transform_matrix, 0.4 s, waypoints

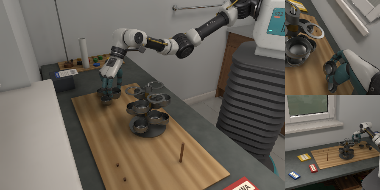R 600 -507 897, 0 -1 -100, 100 8 0, 48, tips 15 17 124, 24 80 125, 7 80 125, -10 40 59, -21 41 53. Base. Camera 1136 -1 1320, -71 -48 -52, -56 83 0
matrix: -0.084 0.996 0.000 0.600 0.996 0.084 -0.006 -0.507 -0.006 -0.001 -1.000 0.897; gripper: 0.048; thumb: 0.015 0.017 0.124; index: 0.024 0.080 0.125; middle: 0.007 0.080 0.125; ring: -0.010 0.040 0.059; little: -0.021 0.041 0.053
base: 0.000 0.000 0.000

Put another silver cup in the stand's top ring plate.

matrix: 0.073 0.997 0.000 0.608 0.997 -0.073 -0.007 -0.466 -0.007 0.001 -1.000 0.977; gripper: 0.033; thumb: 0.016 0.033 0.121; index: 0.023 0.071 0.124; middle: 0.006 0.071 0.123; ring: -0.010 0.041 0.057; little: -0.021 0.042 0.051
base: 0.001 0.000 0.000
